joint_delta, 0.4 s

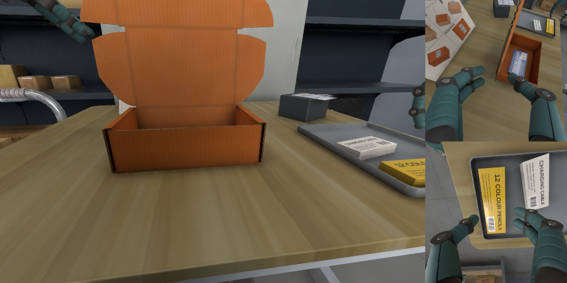R joints 74 109 -50 118 100 -76 32, 423 -408 87, 1 0 -100, 100 3 1, 61, tips 0 -40 146, 12 39 147, -12 39 147. L joints 90 65 -27 74 107 -84 49, 648 206 236, 20 -70 -68, -94 -32 5, 40, tips 0 29 146, 12 -28 146, -12 -28 146. Torso joints 338. Base. Head -6 22. Camera 181 -9 176, 92 -10 -37, -10 -99 0

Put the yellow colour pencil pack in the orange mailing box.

R462441476473436540514501t500500500i500501500m500500500 L500500500500500500500501t500500500i500499500m500499500 B500500500
